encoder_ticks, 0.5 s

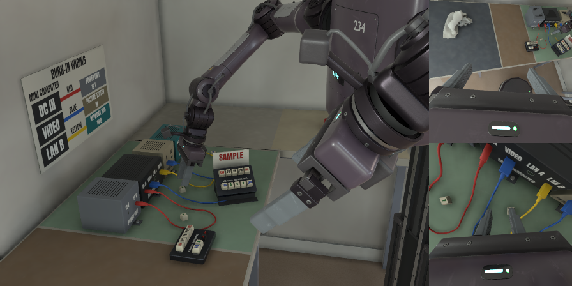R joints 51 82 -90 98 -36 -15 -92, 413 -449 60, 28 -3 -96, 17 -98 8, 32. L joints 69 124 -52 134 -50 41 -88, 362 327 450, 44 -52 -73, -63 -76 16, 110. Torso joints 866. Base. Camera 506 729 687, -15 -90 -40, -98 18 -3
2627,2982,1024,3165,1642,1877,1005,32,2830,3454,1459,3568,1476,2512,1048,110,866,0,0,2048

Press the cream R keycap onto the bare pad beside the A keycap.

2626,2948,1033,3053,1599,1979,1025,32,2831,3455,1459,3569,1476,2513,1048,110,866,0,0,2048
